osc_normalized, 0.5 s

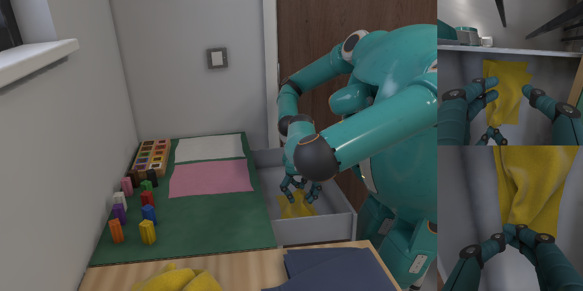R 241 -172 743, -17 -1 -99, 99 0 -17, 0, tips 0 -4 145, 12 -2 144, -12 3 147. L 286 4 804, 1 0 -100, 100 0 1, 34, tips 0 26 145, 12 -25 147, -12 -25 147. Base. Camera 522 912 1415, 0 -91 -41, -99 5 -10

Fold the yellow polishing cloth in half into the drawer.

[0.135, 0.019, -0.051, 0.005, -0.094, -0.011, 1.00, 0.000, 0.000, 0.000, 0.000, 0.000, 0.000, 0.000, 0.000, 0.000, 0.000, 0.000, 0.000, 0.000, 0.000, 0.000, 0.44, 0.000, 0.000, 0.000, 0.000, 0.000, 0.000, 0.000, 0.000, 0.000, 0.000, 0.000, 0.000]
